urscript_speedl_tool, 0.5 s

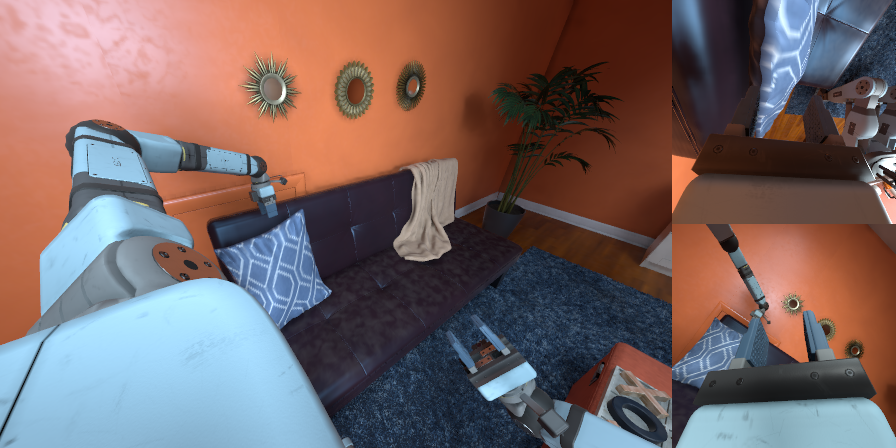R 240 383 246, -64 -64 42, 74 -65 15, 45. L -260 408 768, 15 98 -12, 63 -18 -75, 55. Camera 1247, 0 52 86, 100 0 0

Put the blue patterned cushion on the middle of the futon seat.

speedl(in_tool([0.000, 0.000, 0.000, 0.00, 0.00, 0.00]), a=5) # right
rq_move(134) # right
speedl(in_tool([-0.049, 0.002, 0.001, -0.17, 0.01, 0.02]), a=5) # left
rq_move(105) # left
